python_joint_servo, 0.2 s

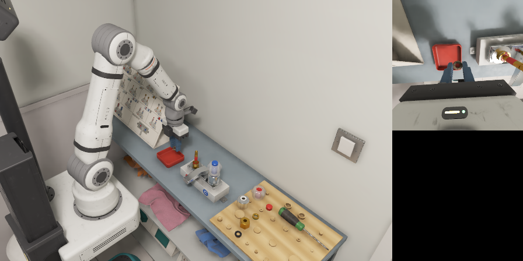R joints -5 16 131 -1 33 7, 436 30 941, -1 -1 -100, -2 -100 1, 23. Torso joints 513. Base. Camera -249 -807 1873, 54 57 -62, 74 -68 2
arm.servo_j([-0.085, 0.285, 2.290, -0.014, 0.578, 0.119])
arm.gripper.move(0.023)
torso.move(0.513)
base.move(0.000, 0.000, 0.000)

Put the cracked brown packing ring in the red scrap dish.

arm.servo_j([-0.149, 0.344, 2.302, -0.002, 0.502, 0.174])
arm.gripper.move(0.000)
